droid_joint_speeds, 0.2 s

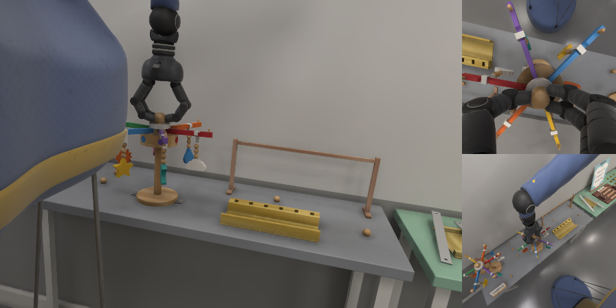R joints 106 20 -113 113 -68 7 82, 660 3 230, 0 1 -100, -15 99 1, 20, tips 0 -22 157, 15 21 160, -15 20 160. Torso joints 780. Base. Camera -210 -390 404, 94 20 -26, 23 -97 9

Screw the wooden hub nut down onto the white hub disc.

[-0.07, 0.04, 0.09, 0.00, -0.07, -0.03, 0.74, 0.97, 0.000, 0.000, 0.000, 0.000, 0.000, 0.000, 0.000, 0.000, 0.000, 0.000, 0.000, 0.000, 0.00]
